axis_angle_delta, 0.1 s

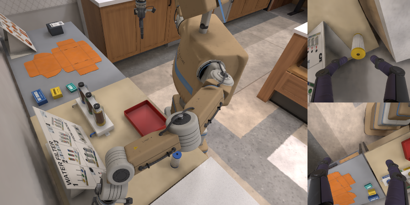R 280 -347 324, 0 0 -100, 0 100 0, 126, tips 0 -74 146, 0 74 147. L 502 607 132, 34 0 -94, -1 100 0, 54, tips 0 36 146, 0 -35 146. Base. Camera 356 810 888, -11 -68 -72, -99 11 4

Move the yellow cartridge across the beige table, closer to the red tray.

right position: 0.0 0.0 0.0; rotation: 0.64 -0.76 -0.02 0.1
left position: 0.2 0.0 -1.1; gripper: 5.4; thumb: 0.0 0.0 0.0; index: 0.0 -0.1 0.0
base: 0.0 0.0 0.0
